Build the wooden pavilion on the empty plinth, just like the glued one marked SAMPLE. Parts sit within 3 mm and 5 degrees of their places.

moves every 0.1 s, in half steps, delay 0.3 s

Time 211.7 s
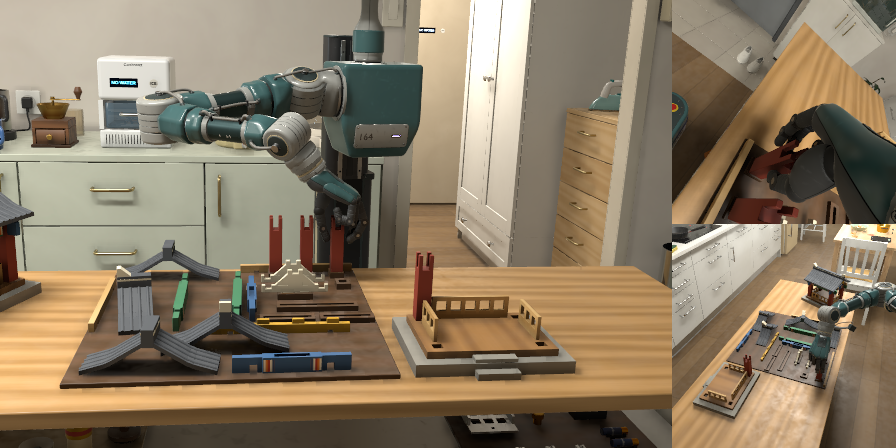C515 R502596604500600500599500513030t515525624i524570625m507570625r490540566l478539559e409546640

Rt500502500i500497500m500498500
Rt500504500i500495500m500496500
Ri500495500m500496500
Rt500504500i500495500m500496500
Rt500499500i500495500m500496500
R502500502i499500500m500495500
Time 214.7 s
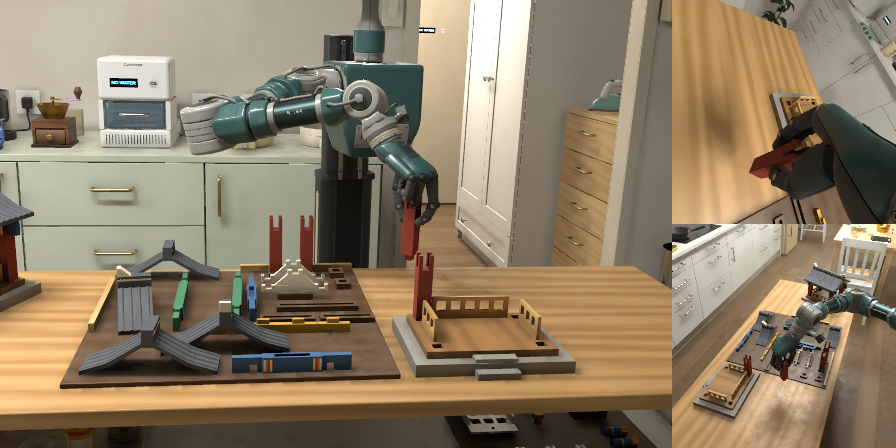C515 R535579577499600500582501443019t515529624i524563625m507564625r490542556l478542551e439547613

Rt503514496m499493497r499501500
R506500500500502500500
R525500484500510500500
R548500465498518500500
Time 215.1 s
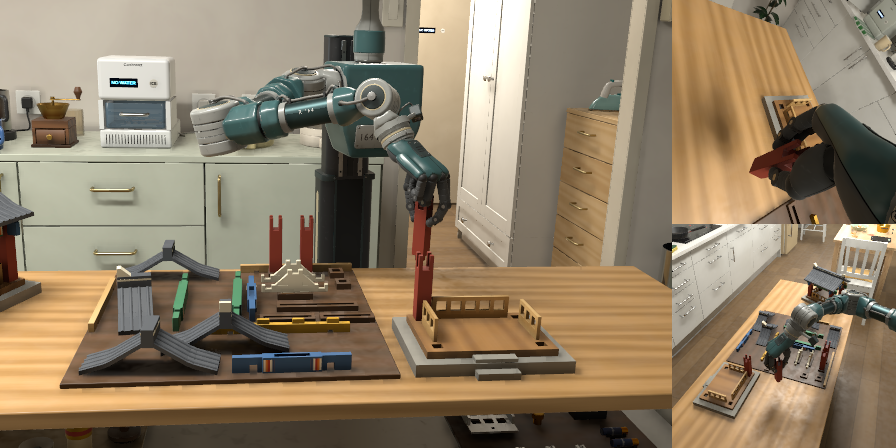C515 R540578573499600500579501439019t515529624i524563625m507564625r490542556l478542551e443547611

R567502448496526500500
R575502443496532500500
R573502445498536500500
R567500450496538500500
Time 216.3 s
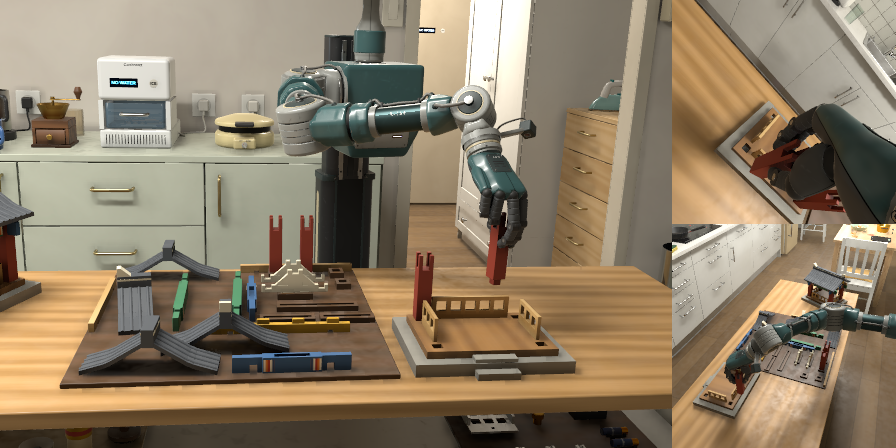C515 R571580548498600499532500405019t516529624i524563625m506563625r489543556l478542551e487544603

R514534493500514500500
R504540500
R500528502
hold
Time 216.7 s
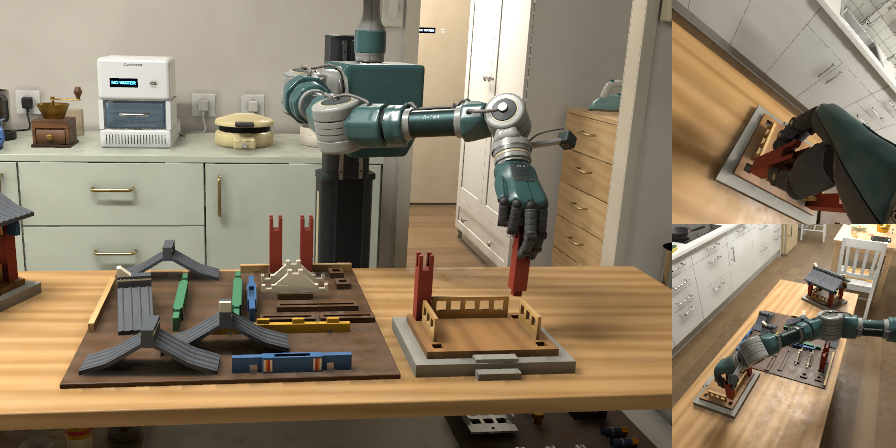C515 R577582542498600498511499401019t516529624i524563625m506563625r489543556l478542551e502543606

hold
Rt501514496
hold
hold
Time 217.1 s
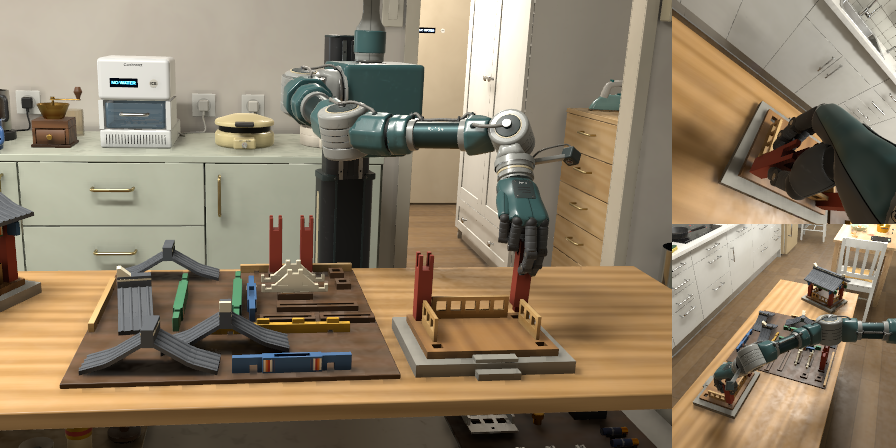C515 R578589541498600499507499400019t516529624i524563625m506563625r489543556l478542551e503546607

hold
R498498502
hold
hold
hold
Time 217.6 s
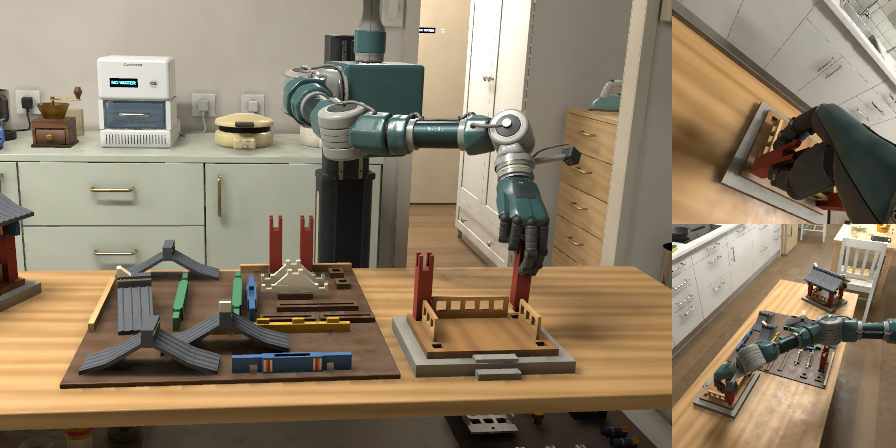C515 R578588541498600499507499400019t515529624i524562625m506563625r489543556l478542551e503546607

hold
R498500502500498498500
R496502498502496498500
R496504496502496498500
R496504498502496496500
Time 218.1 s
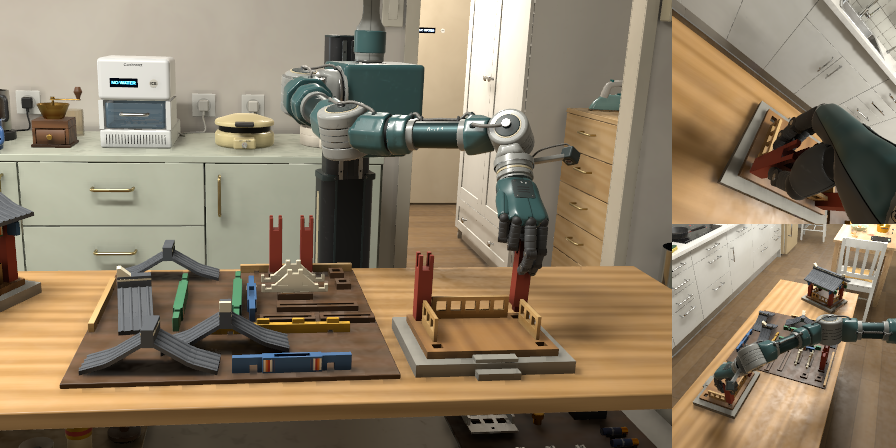C515 R578588541498600499507499400019t515529624i524562625m506563625r489543556l478542551e503546607

R496504498502496496500
R498504498
R500508502500498500500
R502510504
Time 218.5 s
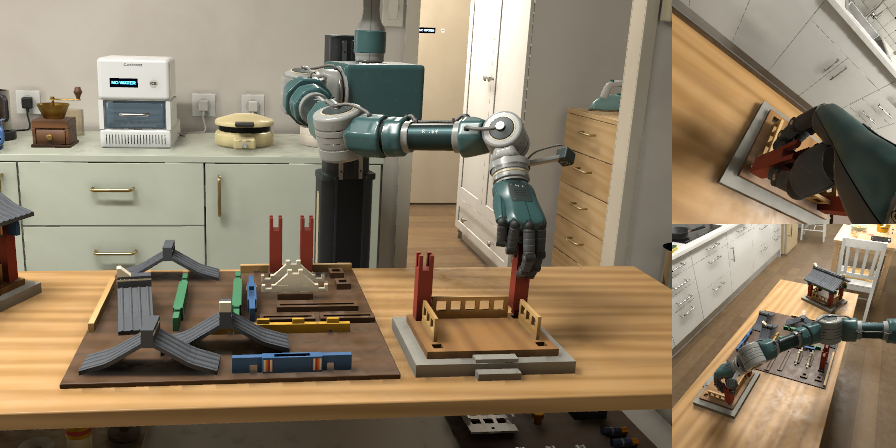C515 R577590540500600500511500401019t515529624i524562625m506563625r489543556l478542551e501547606

R500510504
R500510504
R500510504
R502508502
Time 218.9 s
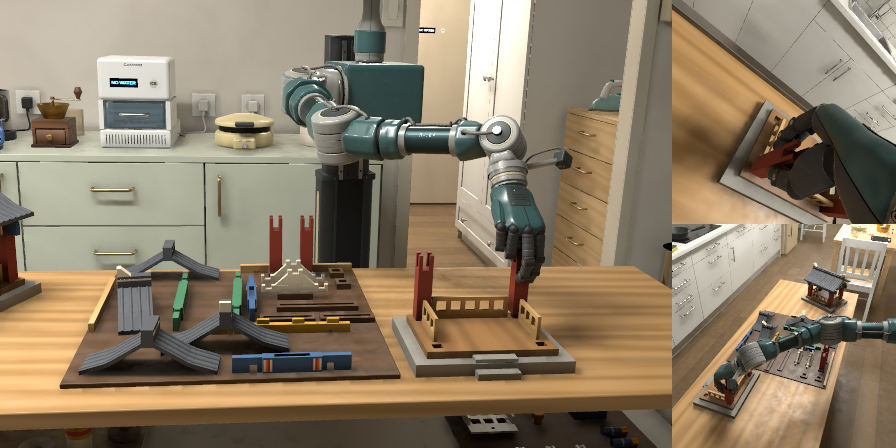C515 R577591540501600500512500401019t515529624i524562625m506563625r489543556l478542551e500548606

R502504502
hold
hold
Rt500510498i499494499m500497499
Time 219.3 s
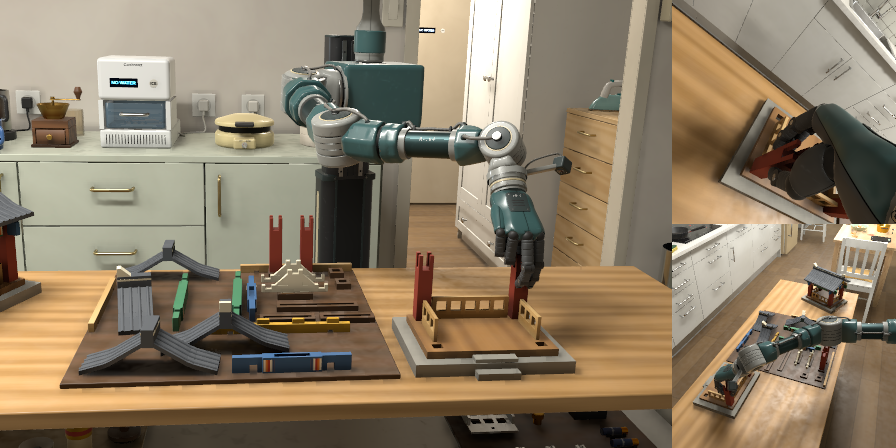C515 R577593540501600500512500401019t515529624i524562625m506563625r489543556l478542551e500549606

Rt500502500i500499500m500499500
Rt500499500i500501500m500501500
Rt500499500i500501500m500501500
Rt500498500i500502500m500502500
R500500504t500498500i500503500m500503500
Rt500494500i500508500m500506500r500499502l500499501
Rt500496500m500506500r500500504l501497503
Rr500499504l501498505
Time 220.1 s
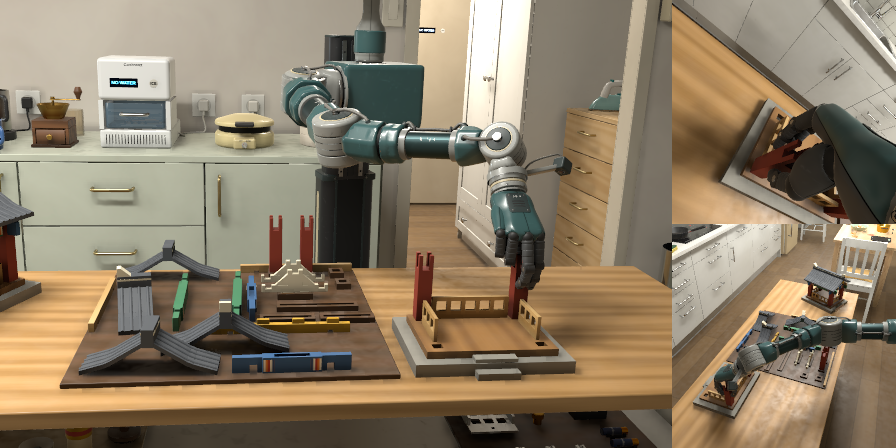C515 R577594540501600500512500401023t515526624i524564626m506565625r489543556l478542551e501549606

Rr501497504l501499503
R500492502r501498504l500500502
R500476502r500499505l500500502
R500458502e502474498
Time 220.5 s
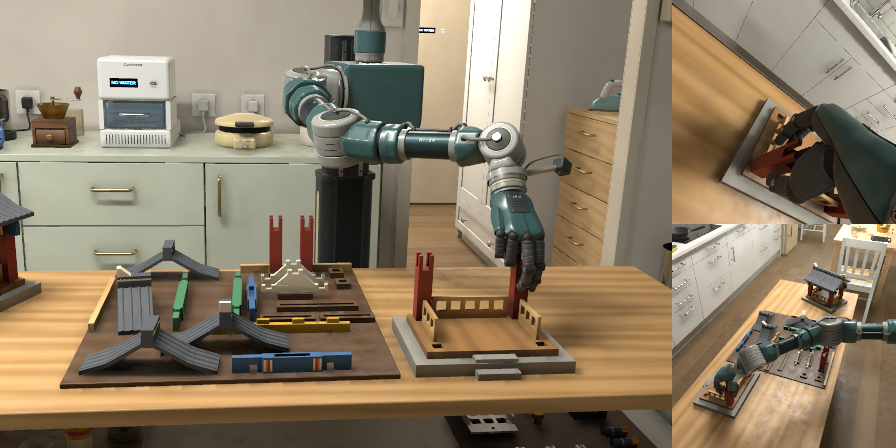C515 R577594540501600500512500401035t515522624i524572626m506571625r490542560l478539554e500549606

R502438504l501500502
R494428506500498500500
R473428520500492500500l500500502
R446440531500486500500l500500502
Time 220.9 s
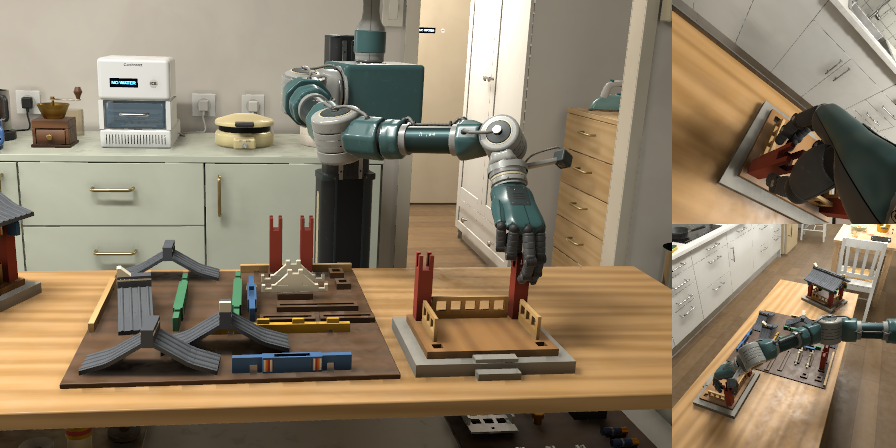C515 R577589540501600500512500401035t515521624i524572626m506572625r490540565l478539557e500547606

R426456541500484500500
R417472545500484500500e395496491
R415482549502484502500e396500499
R417484549502486502500e400506506
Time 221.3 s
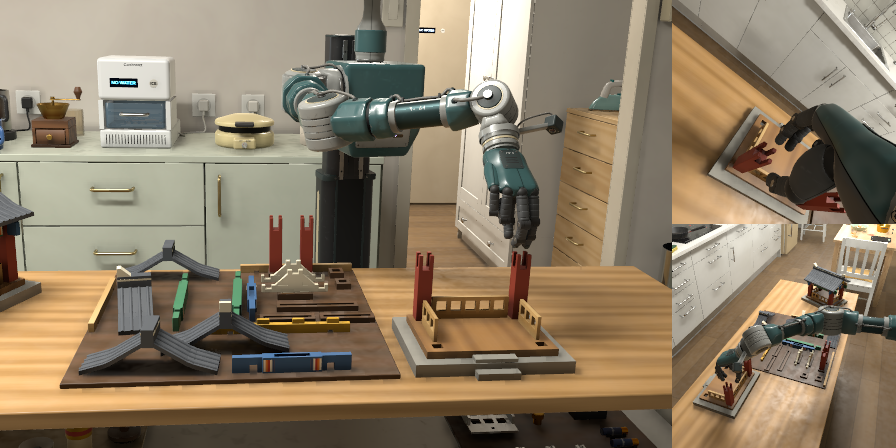C515 R572575543501600500517500402035t515521624i524572626m506572625r490540566l478539559e492541604

R425488547502488502500e409508512
R433492542502490500500e423502513
R442494536500494500500
R456494527500496502500
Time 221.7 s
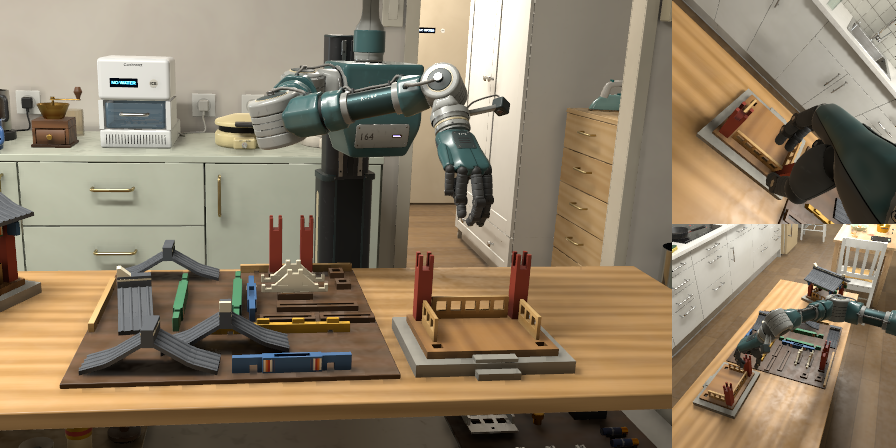C515 R554570552501600500528499404035t515521624i524572626m506572625r490540566l479539560e469541603

R479496515
R496498506
hold
hold
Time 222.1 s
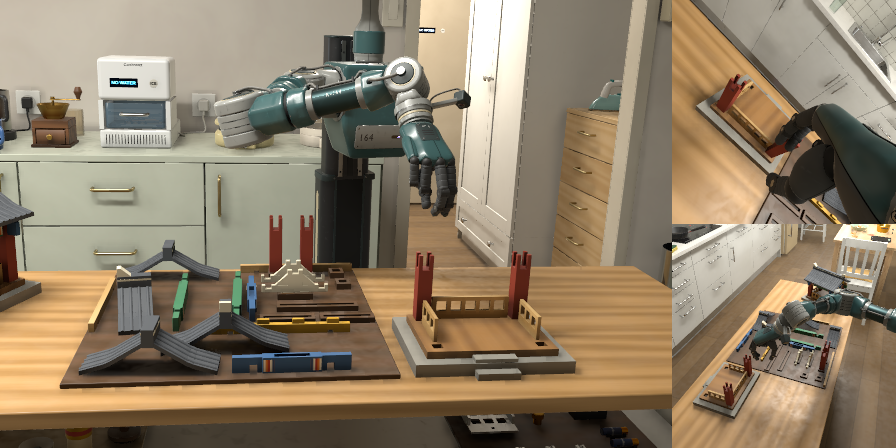C515 R541569559500600499533499406035t515521624i524572626m506572625r490540566l479539560e455542606

B500500498
B500504489
B500510474
B500517458
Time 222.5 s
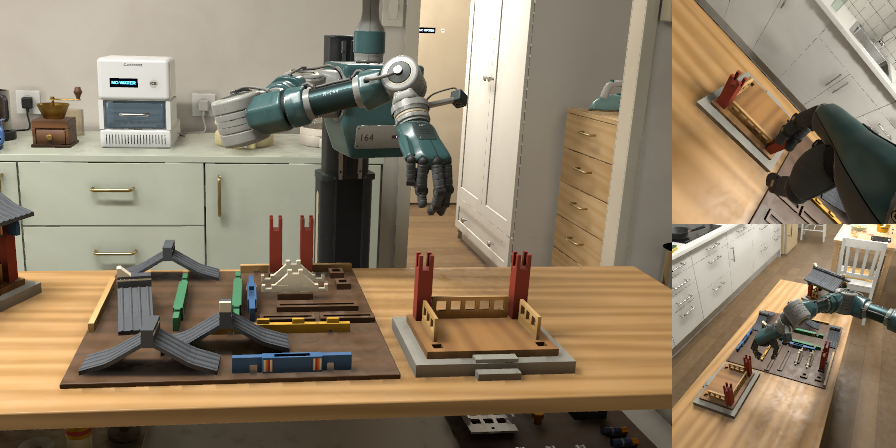C515 R540569560500600500533500406035t515521624i524572626m506572625r490540566l479539560e454542606

B501523445
B501527435
B501528429
B501528428
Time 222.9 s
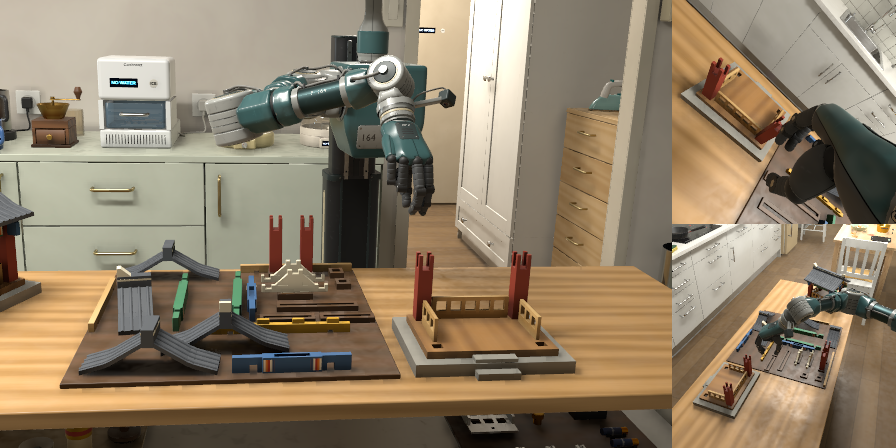C515 R533569559500600500527500404035t515521624i524572626m506572625r490540566l479539560e451542611

B502527431
B502525439
B501520450
R502500502 B500514464
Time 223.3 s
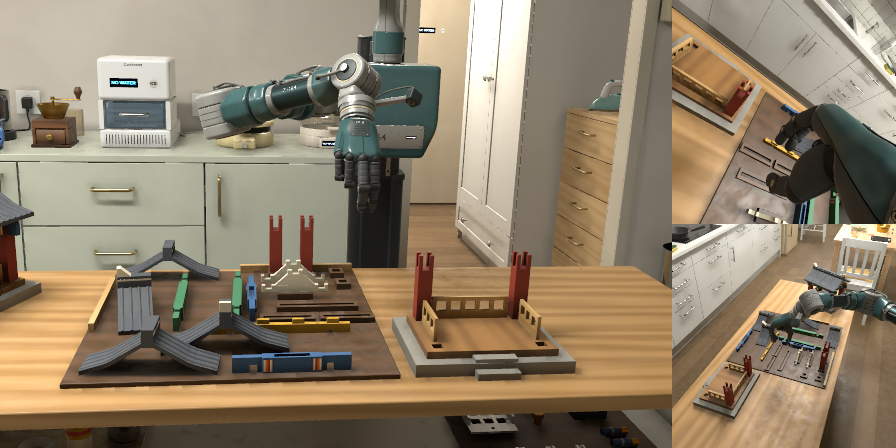C515 R510569562500600500505500400035t515521624i524572626m506572625r490540566l479539560e442542629

B500508479
hold
hold
hold
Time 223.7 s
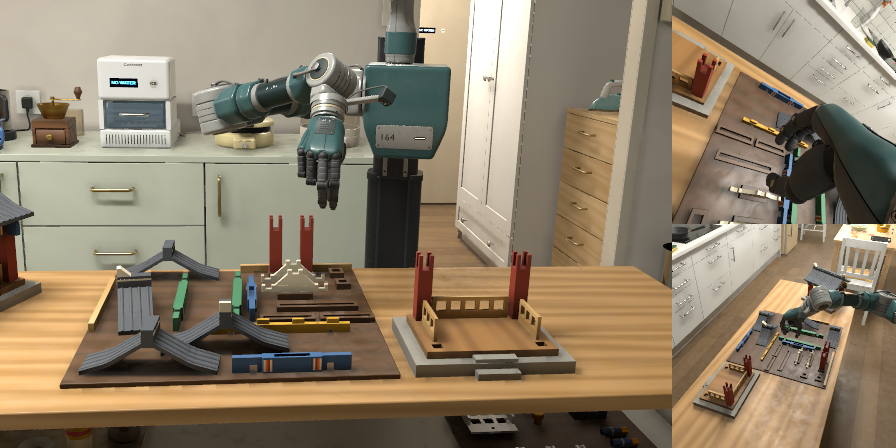C515 R498569565500600500492500400035t515521624i524572626m506572625r490540566l479539560e438542643

hold
hold
R486502527500498500500
R465504554500494500500
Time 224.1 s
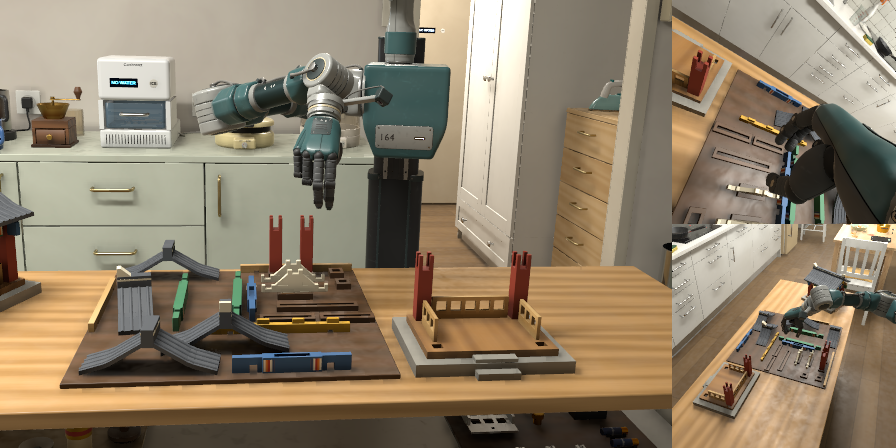C515 R496569566500600500491500400035t515521624i524572626m506572625r490540566l479539560e438542644

R447508576500490500500
R443510584500488500500
R441514586500486500500
R443516586502484500500
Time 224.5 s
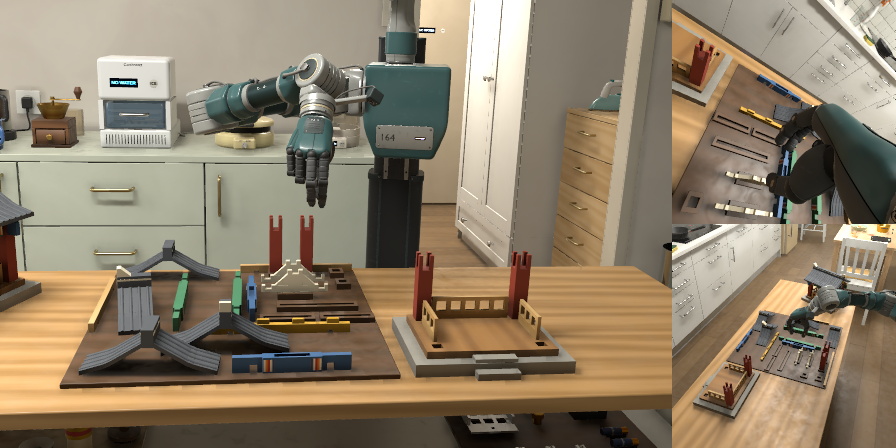C515 R492570573500600500493500400035t515521624i524572626m506572625r490540566l479539560e433542649

R449520577502482500500
R456522567500484500500
R467528550500488500500
R480528533502490500500
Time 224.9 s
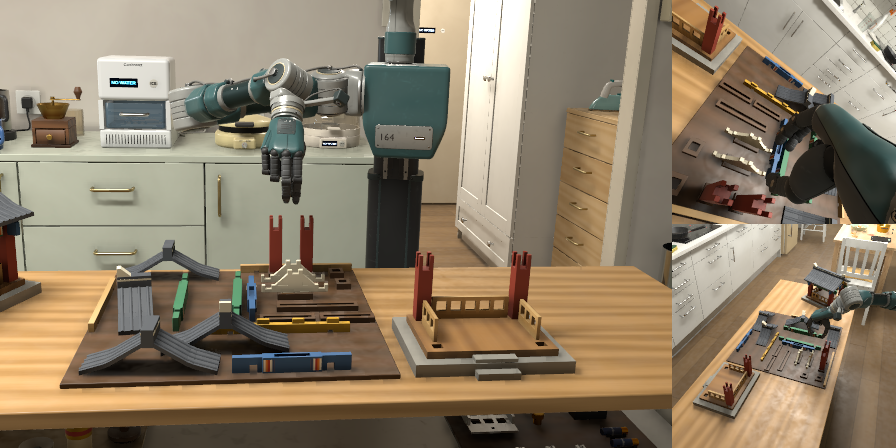C515 R479573591500600500504500400035t515521624i524572626m506572625r490540566l479539560e420544668

R493520516
hold
R502500502500500500500
hold
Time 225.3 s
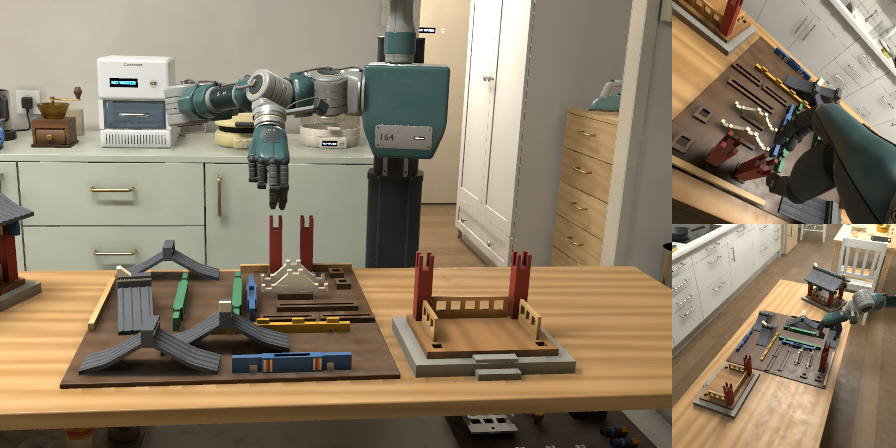C515 R472578599500600500512500401035t515521624i524572626m506572625r490540566l479539560e413544684

R500502500
R502522498500500498500
R504546498500500496500
R504562500
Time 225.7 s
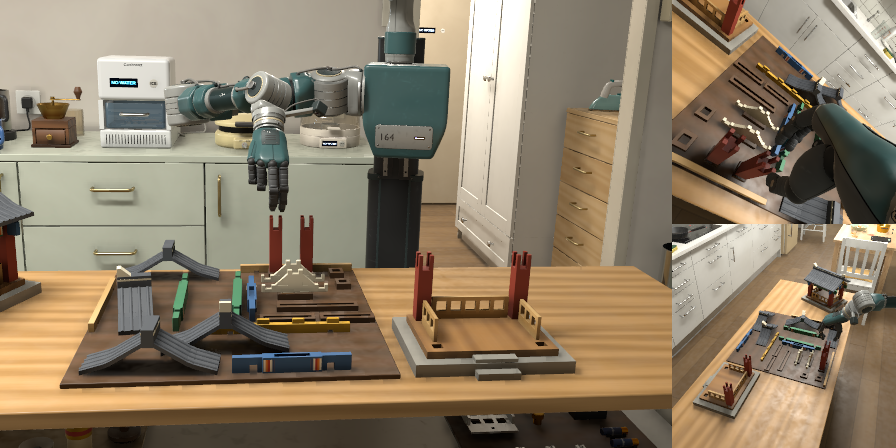C515 R472579600500600500513500401035t515521624i524572626m506572625r490540566l479539560e413544685

R502564502e500508506
R502554502
R502538502
R502522502
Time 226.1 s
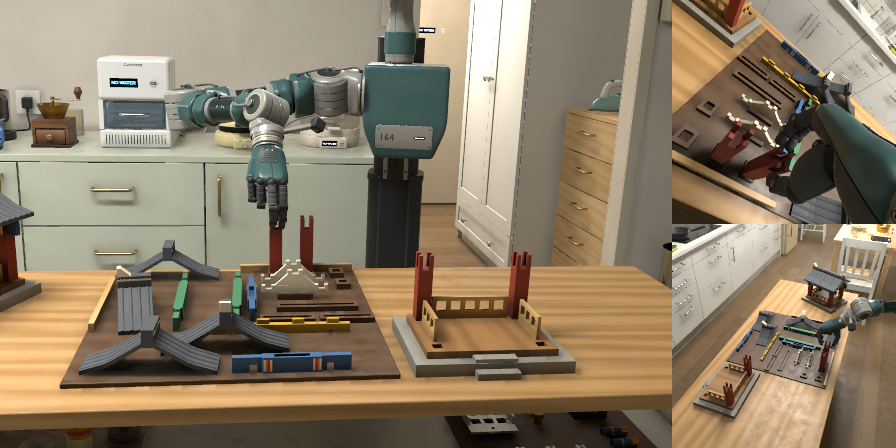C515 R472587599502600500513500401035t515522624i524572626m506572625r490540566l479539560e413546685

hold
hold
hold
hold
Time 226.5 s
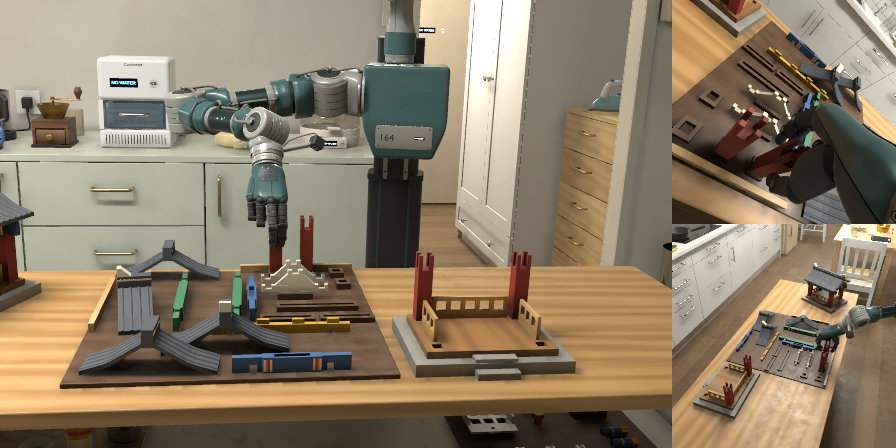C515 R472596599502600500513500401035t515522624i524572626m506572625r490540566l479539560e413547686

hold
R504498502
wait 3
Rt500505500i500494500m500496501
hold
Rt500505500i500493500m500495500
Rt500505500i500493500m500494500
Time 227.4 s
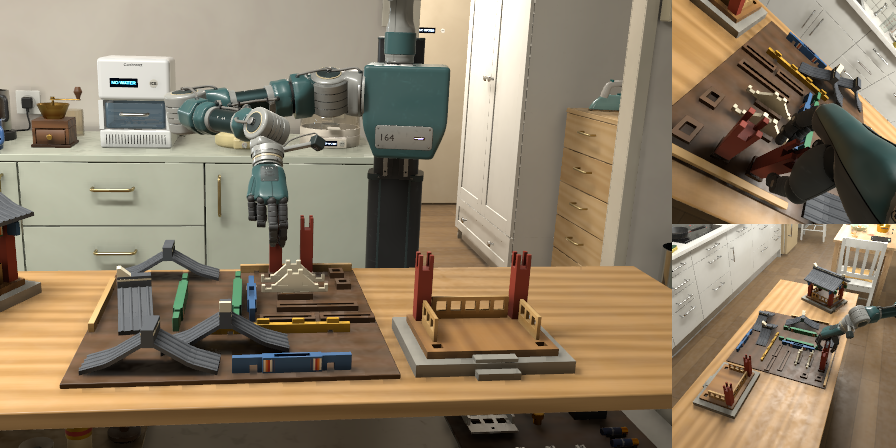C515 R472596599502600500513500401035t515522624i524572626m506572625r490540566l479539560e413548686

Rt500504500i500493500m500494500
Rt500499500i500498500m500494500
Rt500504499i499496499m500498499
Rt501511497i499495498m500497498r500500499l500500499
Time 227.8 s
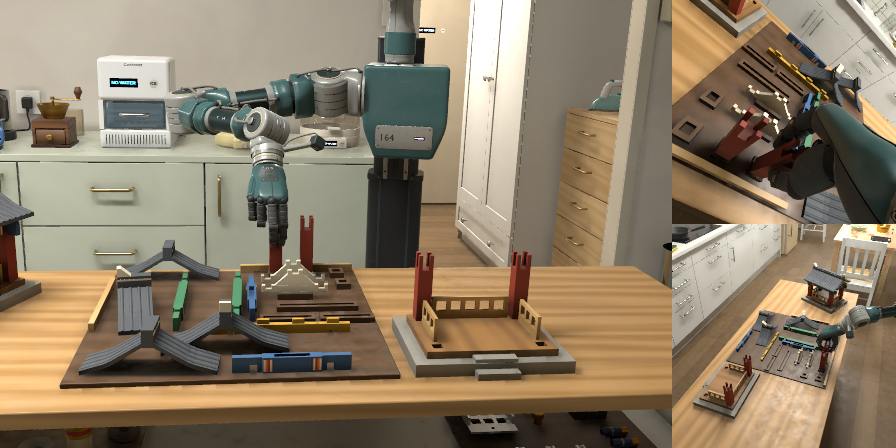C515 R472596599502600500513500401022t515527625i524564626m506565626r490540566l479539560e413548686

Rt502517496i499493498m500496498r500500497l501500497
Rt502517495i499492497m500494497
R502488502r500500497l501501497
R502470502t501515496r500500497
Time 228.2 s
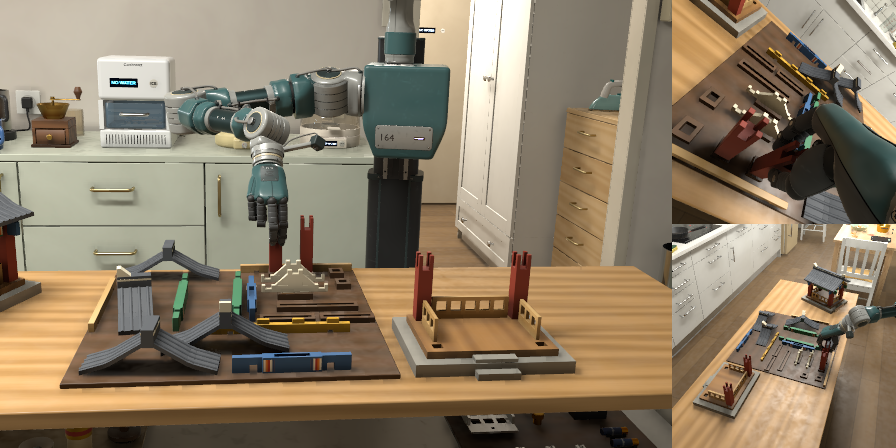C515 R472596599502600500513500401020t515528624i524562626m506563625r490540565l478539559e413548686

R504444496l500500498
R503420490500502500500r500500497l500500498
R506406476500504500500
R509402459500506502500t502515496r500501497l500501498
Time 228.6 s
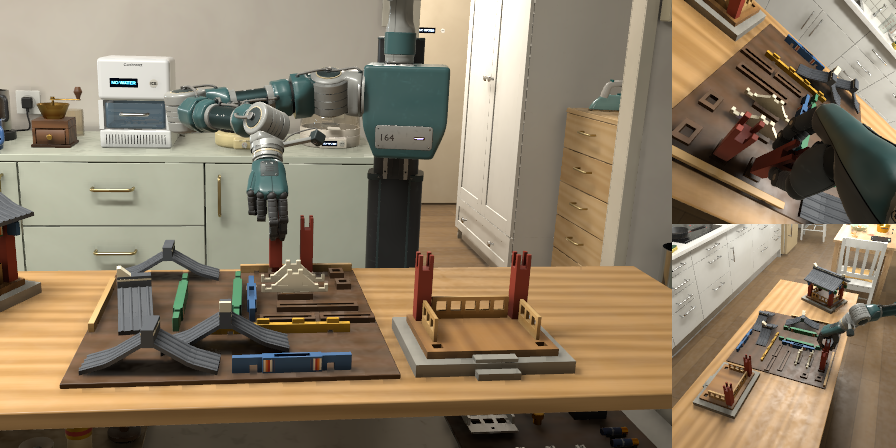C515 R472593599502600500513500401019t515529624i524562626m507563625r490540561l479540555e413547686

R512408441500508502500
R515416425500508502500
R515428417500508502500r500501498l500501498e539478419
R517440417500508502500e541474425
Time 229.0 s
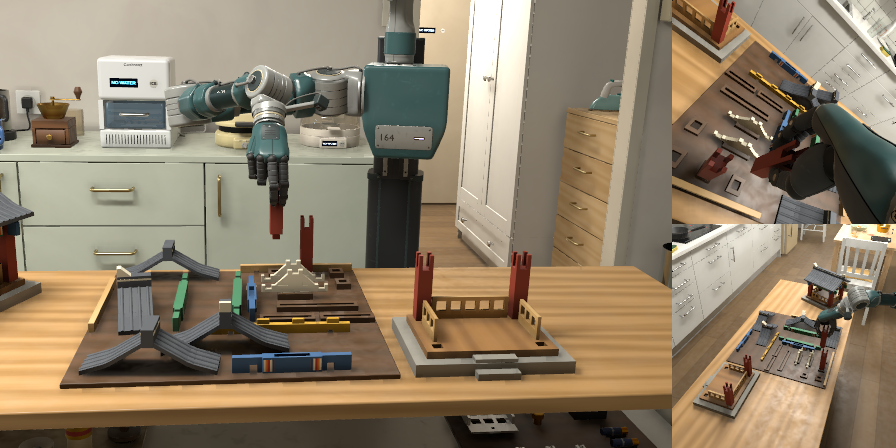C515 R473573592501600500510500400019t515529624i524562626m507563625r490540558l479540553e415544679

R515454425498508502500
R512466435r499502499
R507476455
R505488482498502500500
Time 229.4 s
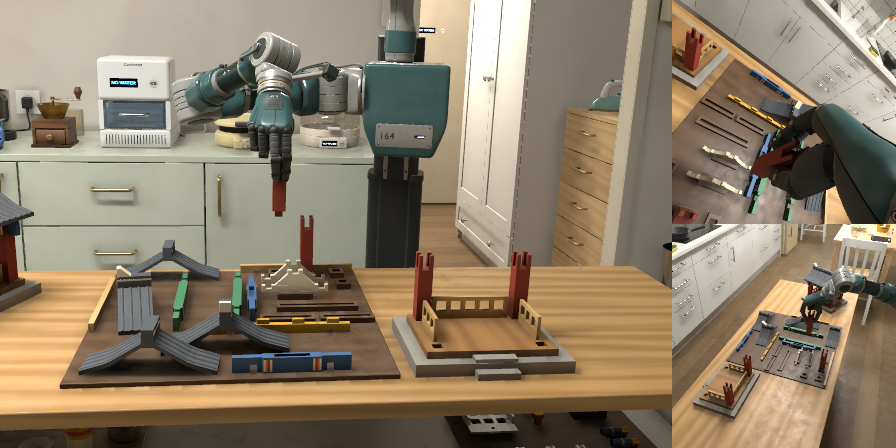C515 R476559575501600501504501400019t515529624i524562626m507563625r490541556l478541551e423539661

hold
hold
hold
hold
